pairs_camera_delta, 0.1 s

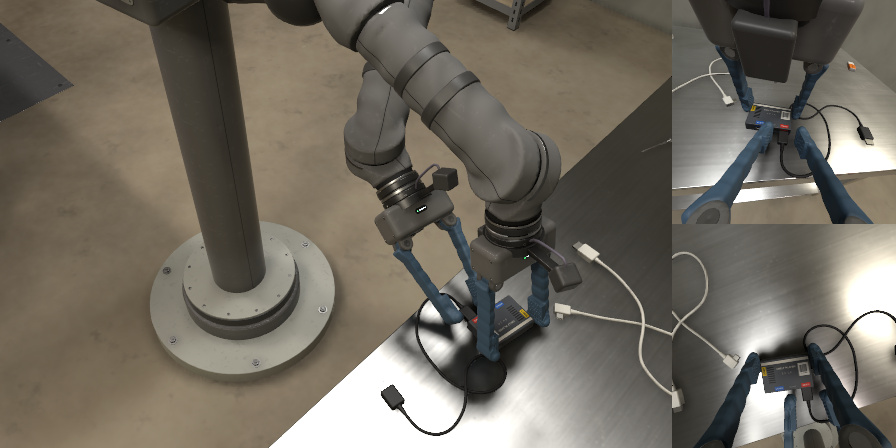R 232 138 838, 16 80 57, -83 42 -36, 74. L 175 108 862, 49 87 -9, -83 43 -36, 34. Camera 751, 0 -65 -76

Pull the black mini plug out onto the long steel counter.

R: position x=+0 y=+2 z=+2 rotation rx=+0.1 ry=+0.1 rz=+0.0 grip=-12 | L: position x=+1 y=+1 z=-1
